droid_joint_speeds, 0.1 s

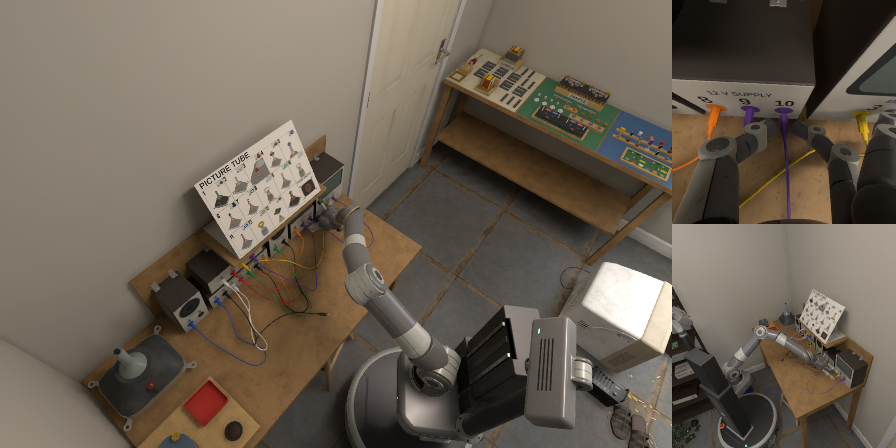R joints 21 51 -55 88 77 55 -5, 545 -615 49, 56 -38 -74, -56 -83 0, 19, tips 0 -22 176, 30 122 159, 0 20 178, -30 125 157. Torso joints 533. Camera 449 423 1460, 0 -59 -81, -99 -10 7

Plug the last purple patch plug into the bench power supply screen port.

[0.00, -0.01, 0.01, 0.05, 0.03, -0.02, -0.05, 0.87, 0.000, 0.000, 0.000, 0.000, 0.000, 0.000, 0.000, 0.000, 0.000, 0.000, 0.000, 0.000, 0.000]
